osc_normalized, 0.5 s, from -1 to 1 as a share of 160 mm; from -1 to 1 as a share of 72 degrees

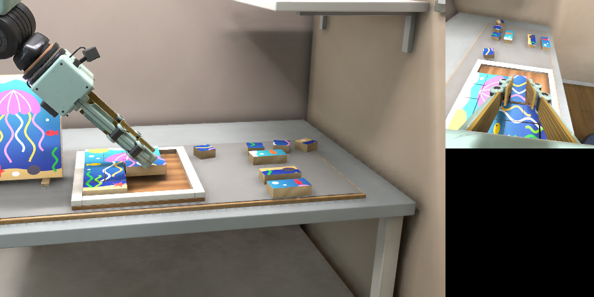R 751 -311 816, 0 -70 -72, -100 -1 0, 38. Base. Camera -298 -250 1164, 93 -20 -31, -20 -98 2

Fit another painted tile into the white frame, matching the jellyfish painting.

[0.008, 0.004, -0.037, 0.000, 0.000, 0.000, 0.39, 0.000, 0.000, 0.000]
